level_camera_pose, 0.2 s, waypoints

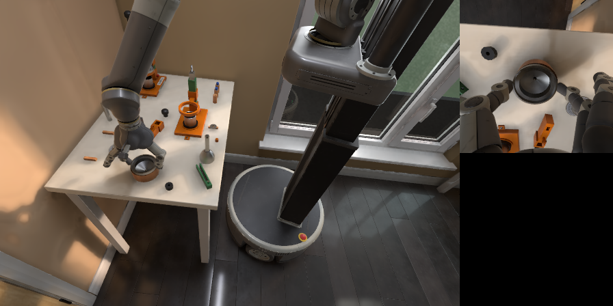R -263 609 490, -2 100 1, -100 -2 8, 84, tips 0 -57 176, 30 112 167, 0 49 178, -30 111 168. Base. Camera 1426, 6 74 67, 100 -8 0
R434652372498600501400498508084t500500500i500500500m500500500r500500500 B500500500

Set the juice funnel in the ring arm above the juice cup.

R434647372498600501400498508068t500509500i500494504m500481497r500494503
